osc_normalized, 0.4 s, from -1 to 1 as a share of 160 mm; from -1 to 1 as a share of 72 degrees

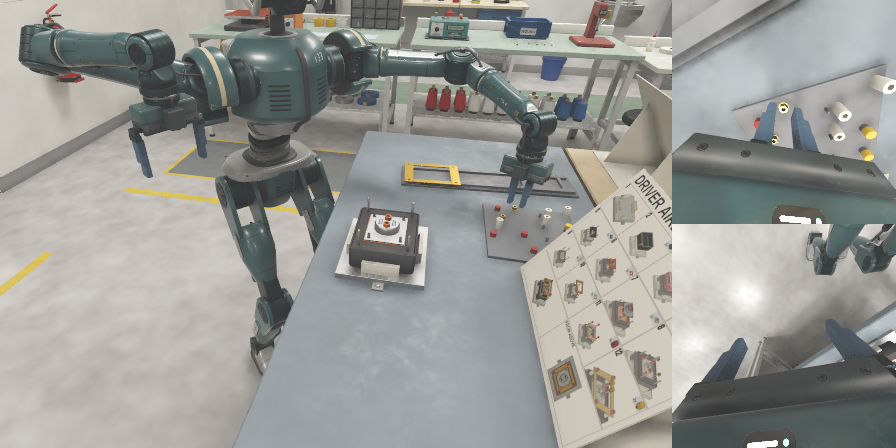R 250 -379 235, 0 0 -100, -18 98 0, 110. L 580 373 36, 1 -1 -100, 99 15 0, 22. Base. Camera 1060 -592 604, -66 50 -56, 60 80 1

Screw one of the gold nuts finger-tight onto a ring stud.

[0.000, 0.000, 0.000, 0.000, 0.000, 0.000, -1.00, -0.003, 0.000, -0.057, 0.000, 0.000, 0.000, 0.59, 0.000, 0.000, 0.000]
